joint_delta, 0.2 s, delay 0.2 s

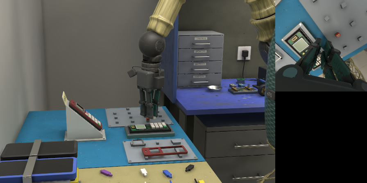R joints 153 -3 15 126 -16 -28 81, 578 -99 57, 2 -4 -100, -79 -62 1, 11. Torso joints 524. Camera 754 1124 440, -11 -96 -25, -99 11 0

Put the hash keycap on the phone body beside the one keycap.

R450555585462329469266495
